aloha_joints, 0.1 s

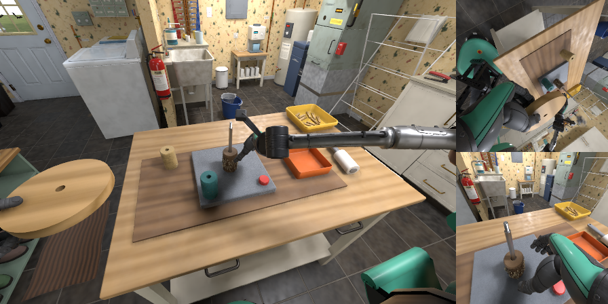R joints 90 69 -106 125 29 -64 133, 502 -225 155, 39 38 -84, 69 -72 0, 76, tips 15 1 125, 21 92 125, 4 92 126, -13 93 122, -27 95 107. L joints -14 44 35 127 110 -90 122, 339 234 300, 19 -97 12, -13 9 99, 13, tips 16 -32 125, 21 -61 125, 5 -59 125, -12 -56 122, -28 -57 109. Torso joints 349. Base. Head -19 40. Camera 95 -28 554, 70 -25 -67, -32 -95 1
[-0.246, 0.766, 0.613, 2.221, 1.928, -1.574, 2.123, 0.13, 0.016, -0.032, 0.125, 0.021, -0.061, 0.125, 0.005, -0.059, 0.125, -0.012, -0.056, 0.122, -0.028, -0.057, 0.109, 1.563, 1.199, -1.849, 2.178, 0.511, -1.123, 2.322, 0.80, 0.015, 0.001, 0.125, 0.021, 0.092, 0.125, 0.004, 0.092, 0.126, -0.013, 0.093, 0.122, -0.027, 0.095, 0.107, 0.349, 0.000, 0.000, 0.000, -0.329, 0.698]

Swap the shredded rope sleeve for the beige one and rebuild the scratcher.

[-0.247, 0.764, 0.615, 2.222, 1.931, -1.574, 2.122, 0.01, 0.016, -0.053, 0.117, 0.020, -0.053, 0.122, 0.004, -0.051, 0.122, -0.012, -0.054, 0.120, -0.028, -0.057, 0.109, 1.548, 1.129, -1.843, 2.091, 0.510, -1.104, 2.330, 0.80, 0.015, 0.001, 0.125, 0.021, 0.093, 0.125, 0.004, 0.092, 0.126, -0.013, 0.093, 0.122, -0.027, 0.095, 0.107, 0.349, 0.000, 0.000, 0.000, -0.328, 0.698]
